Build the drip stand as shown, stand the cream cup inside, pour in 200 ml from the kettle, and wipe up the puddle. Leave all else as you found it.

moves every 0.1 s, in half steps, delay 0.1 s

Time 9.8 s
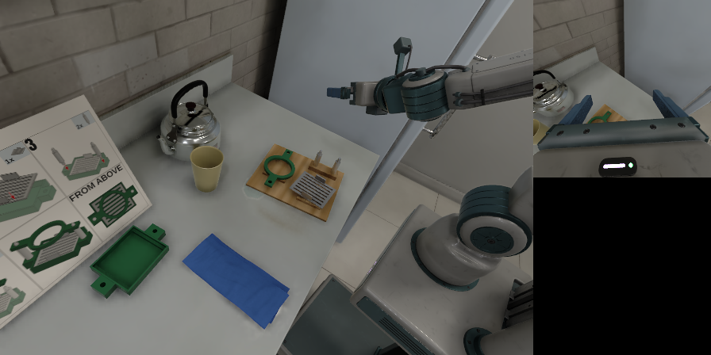C546 R568588412479550584596495527110e645510329

hold
R500502500497502500500
R502504499494506499500
R500510497489512498500
R501518494480520497500
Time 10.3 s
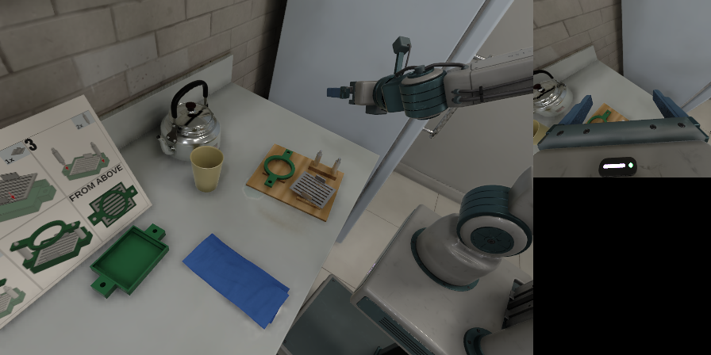C546 R568589411482552583597495524110e644510329

R503526493471528496500
R503534490463536496500
R502538489458542500500
R500540486459546504500
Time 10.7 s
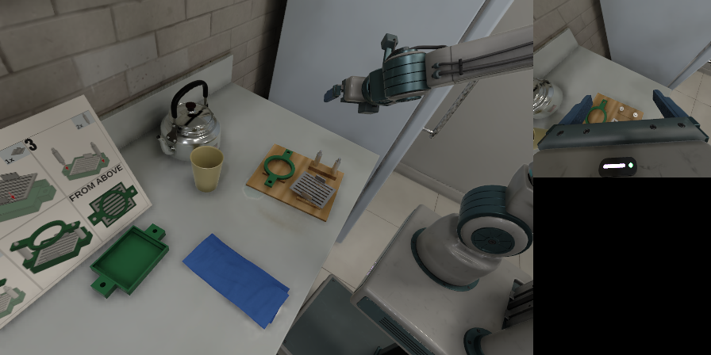C546 R569595410500570571600496503110e638509333

R501540484463550506500
R500542483467554509500
R498542484474558508500
R500544486481560508500
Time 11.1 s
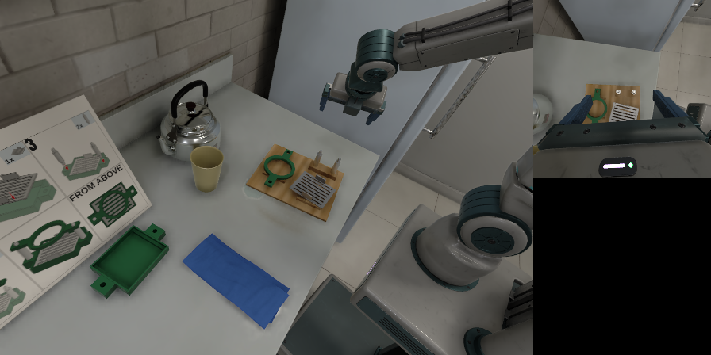C546 R569603406518586547594498466110e626509341

R500544486489562508500
R498544487495564506500
R497542485497564502500
R497544485498564501500
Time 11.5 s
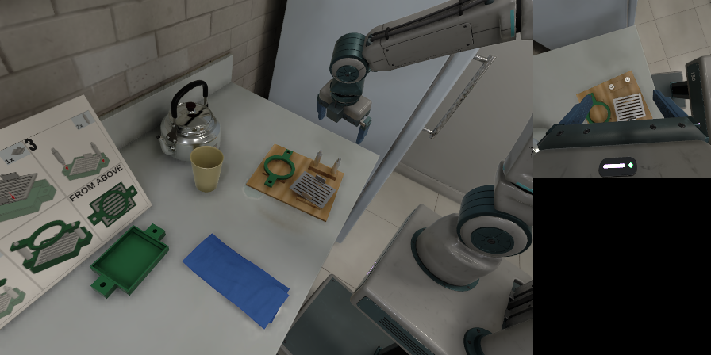C546 R569613403531591529569499428110e615512349

R498544487500564500500
R495542486501564502500
R494542485501562502500
R494544485500562503500
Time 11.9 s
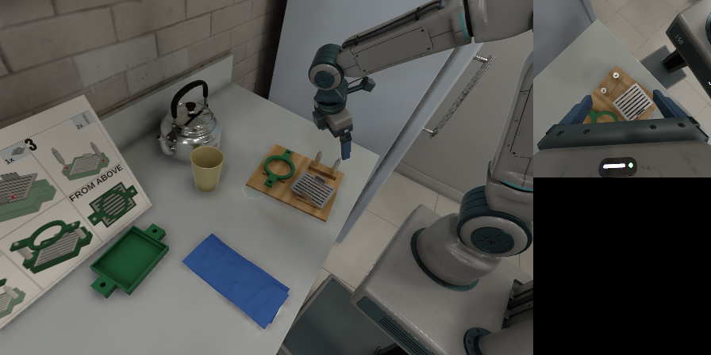C546 R568622400540591511528499404110e604516355

R495544486499564506500
R491544487500564507500
R491542487501562509500
R491540487502558510500
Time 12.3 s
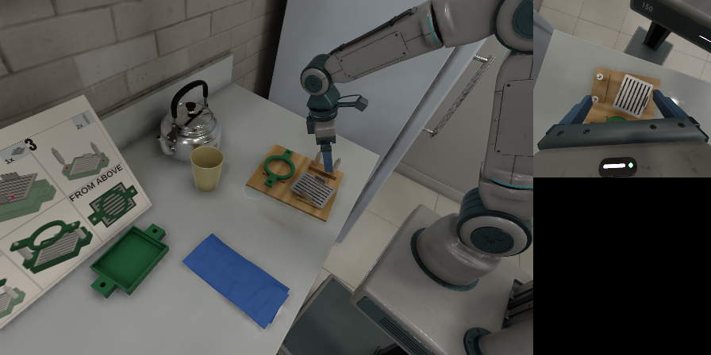C546 R566631397538592493482500402110e598520361

R493536490504552509500
R493528493506544508500
R494520495503532505500
R497514495501520504500
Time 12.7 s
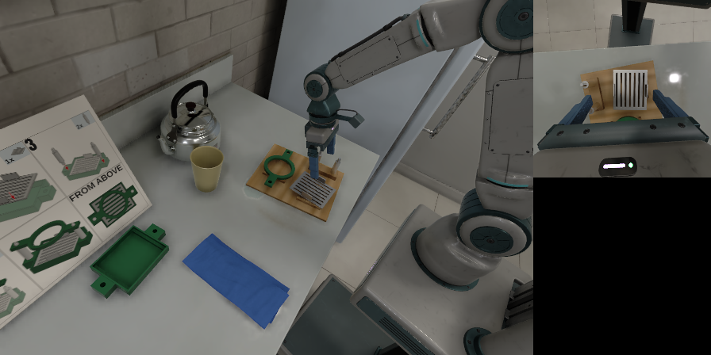C546 R564638395528595484448501414110e596522364

R499508498500510503500
R500502500
hold
hold
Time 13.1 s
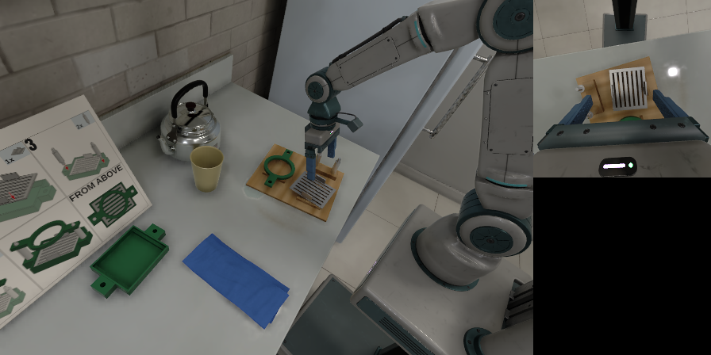C546 R564639394525595482443500418110e595522364

R500502500
R498510497
R497522492
R494542487
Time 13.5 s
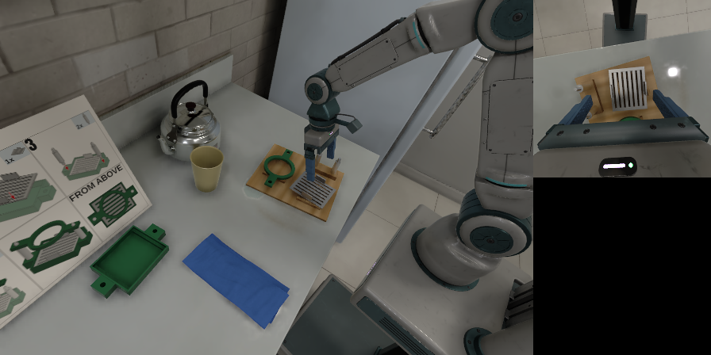C546 R564641394525595482443500418110e595522365

R493558483500498500500
R496558483
R501548487
R504534492
